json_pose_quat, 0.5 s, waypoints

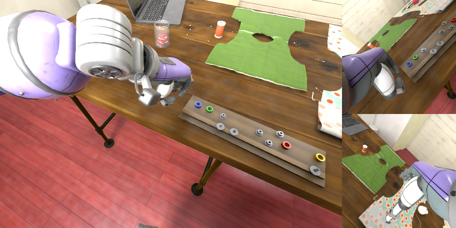R 500 -351 311, 0 0 -100, 100 0 0, 96, tips 15 -12 123, 21 106 124, 4 106 125, -13 107 122. L 437 54 51, 6 -4 -100, -81 59 -7, 2, tips 17 -34 106, 18 -60 108, 6 -43 74, -10 -40 66. Base. Head 11 55. Camera 182 14 354, 56 11 -82, 20 -98 0
{"right": {"position": [0.500, -0.351, 0.311], "rotation": [0.000, 0.707, 0.707, 0.000], "gripper": 0.096, "thumb": [0.015, -0.012, 0.123], "index": [0.021, 0.106, 0.124], "middle": [0.004, 0.106, 0.125], "ring": [-0.013, 0.107, 0.122]}, "left": {"position": [0.437, 0.054, 0.051], "rotation": [0.017, -0.453, 0.891, -0.031], "gripper": 0.002, "thumb": [0.017, -0.034, 0.106], "index": [0.018, -0.060, 0.108], "middle": [0.006, -0.043, 0.074], "ring": [-0.010, -0.040, 0.066]}, "base": [0.000, 0.000, 0.000], "head": [0.199, 0.960]}

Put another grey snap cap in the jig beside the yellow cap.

{"left": {"position": [0.410, -0.057, 0.040], "rotation": [0.013, -0.382, 0.924, -0.029]}}
